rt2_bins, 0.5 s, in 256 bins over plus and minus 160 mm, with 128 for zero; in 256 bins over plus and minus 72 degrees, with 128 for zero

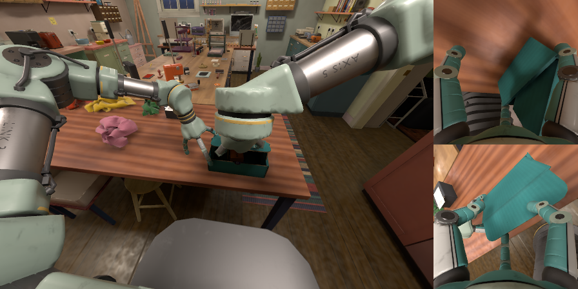R 439 0 186, 64 0 -77, -74 -30 -61, 80, tips 0 -48 146, 41 26 147, -42 22 147. L 518 125 48, 0 -31 -95, 87 -47 16, 142, tips 0 90 142, 70 -40 147, -75 -45 144. Base. Camera 108 12 470, 72 11 -68, 14 -99 0

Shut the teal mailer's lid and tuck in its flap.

0 127 129 128 128 129 128 115 128 128 128 129 127 128 128 130 127 128 128 128 128 128 128 1 128 128 128 128 128 128 128 128 128 128 128 128
